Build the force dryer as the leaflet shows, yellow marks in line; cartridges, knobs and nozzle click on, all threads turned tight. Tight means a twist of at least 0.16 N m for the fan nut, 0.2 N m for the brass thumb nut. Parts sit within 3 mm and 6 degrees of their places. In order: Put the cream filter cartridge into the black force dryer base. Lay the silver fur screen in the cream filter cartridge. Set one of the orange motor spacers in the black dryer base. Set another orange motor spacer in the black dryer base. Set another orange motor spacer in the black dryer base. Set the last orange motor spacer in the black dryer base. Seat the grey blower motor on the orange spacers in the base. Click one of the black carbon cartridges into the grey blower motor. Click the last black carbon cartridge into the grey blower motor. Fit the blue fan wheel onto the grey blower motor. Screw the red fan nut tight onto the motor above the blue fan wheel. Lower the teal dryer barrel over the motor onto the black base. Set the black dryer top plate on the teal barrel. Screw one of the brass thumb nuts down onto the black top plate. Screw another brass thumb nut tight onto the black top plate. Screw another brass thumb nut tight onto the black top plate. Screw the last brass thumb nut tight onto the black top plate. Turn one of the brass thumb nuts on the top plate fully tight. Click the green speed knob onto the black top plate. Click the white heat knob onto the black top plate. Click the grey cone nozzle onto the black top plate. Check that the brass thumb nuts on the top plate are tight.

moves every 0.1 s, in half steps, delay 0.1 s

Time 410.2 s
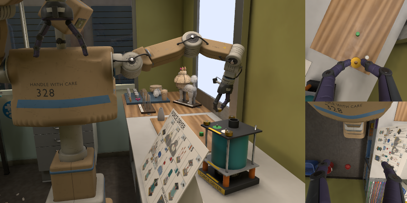C515 R431516455500600500599500517126t500426646i500574647e373478474 L586594561481596521574500568019t500518646i500482646e546514543

L502454440498448500500e510496418
L504452434498442500500e502492428
L502450426498436500500e500496436
L502450424498432500500e501504448
L504456424498432500500
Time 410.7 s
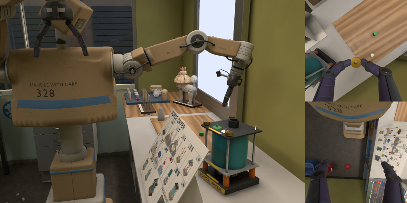C515 R431516455500600500599500517126t500426646i500574647e373479474 L588582543474596509529500596019t500518646i500482646e547512525

L506462424498432500500
L506466424498430500500e499504478
L504472424498432498500e498496484
L504476424496432498500e496490490
L504482424498432500500e496492490
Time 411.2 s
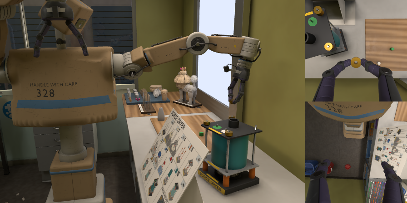C515 R431516455500600500599500517126t500426646i500574647e373478474 L590574522474596492469500595019t500518646i500482646e546512519

L504486424498432500500e496492492
L504492424498432498500e496492496
L504496424498430498500e498494500
L504496424498430500500e498494504
L504496424498432500500e500494512
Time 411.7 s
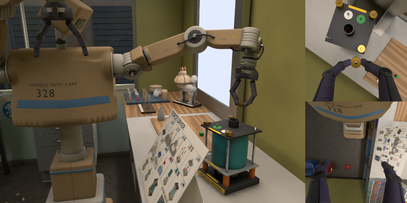C515 R431516455500600500599500517126t500426646i500574647e373478474 L593573501484596478419500559019t500518646i500482646e545509519

L502498424500432500500e501494522
L502496424500432498500e501494528
L504496424498432498500e501498518
L504500424498434498500e500500504
L502518442498448498500e504508498
